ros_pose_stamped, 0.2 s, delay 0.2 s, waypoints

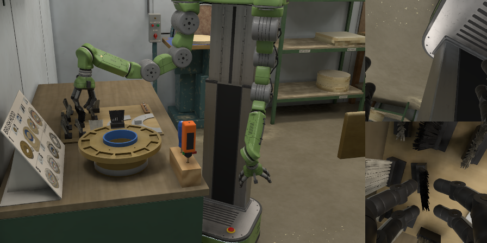R 457 -545 944, 13 -7 -99, -87 47 -14, 18, tips 18 -17 147, 18 17 147, -18 17 147, -18 -16 147. L 88 215 556, -53 0 -85, 36 -90 -23, 126, tips 18 74 147, 18 -74 147, -18 -74 147, -18 74 147. Base. Camera 1836 622 1577, -84 -39 -37, -43 90 2
right_pose: {position: {x: 0.4573, y: -0.5447, z: 0.9443}, orientation: {x: -0.512, y: 0.856, z: -0.061, w: 0.037}}
right_gripper: {position: 0.0180}
right_thumb: {thumb_x: 0.0185, thumb_y: -0.0171, thumb_z: 0.1468}
right_index: {index_x: 0.0184, index_y: 0.0170, index_z: 0.1467}
right_middle: {middle_x: -0.0184, middle_y: 0.0167, middle_z: 0.1465}
right_ring: {ring_x: -0.0184, ring_y: -0.0165, ring_z: 0.1465}
left_pose: {position: {x: 0.0878, y: 0.2148, z: 0.5556}, orientation: {x: -0.937, y: -0.212, z: 0.269, w: 0.063}}
left_gripper: {position: 0.1261}
left_thumb: {thumb_x: 0.0184, thumb_y: 0.0740, thumb_z: 0.1466}
left_index: {index_x: 0.0184, index_y: -0.0741, index_z: 0.1465}
left_middle: {middle_x: -0.0184, middle_y: -0.0741, middle_z: 0.1465}
left_ring: {ring_x: -0.0184, ring_y: 0.0741, ring_z: 0.1465}
base: {forward: 0.0000, left: 0.0000, turn_left: 0.000}

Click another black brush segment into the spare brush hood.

right_pose: {position: {x: 0.4633, y: -0.5474, z: 0.9212}, orientation: {x: -0.512, y: 0.856, z: -0.060, w: 0.034}}
right_gripper: {position: 0.0184}
right_thumb: {thumb_x: 0.0185, thumb_y: -0.0166, thumb_z: 0.1470}
right_index: {index_x: 0.0184, index_y: 0.0175, index_z: 0.1469}
right_middle: {middle_x: -0.0184, middle_y: 0.0172, middle_z: 0.1473}
right_ring: {ring_x: -0.0184, ring_y: -0.0168, ring_z: 0.1470}
left_pose: {position: {x: 0.0875, y: 0.2149, z: 0.5555}, orientation: {x: -0.937, y: -0.212, z: 0.269, w: 0.063}}
base: {forward: -0.0004, left: -0.0005, turn_left: 0.000}
